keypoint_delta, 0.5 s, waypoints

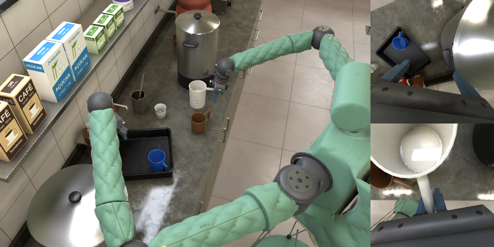R 149 1240 1320, -20 98 2, 9 0 100, 14. L -282 994 802, 0 100 0, -74 0 -67, 110. Camera 2257, 0 74 67, 100 0 0

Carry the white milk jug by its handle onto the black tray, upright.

R442447450498499510493498484 L500500500499501499499501499
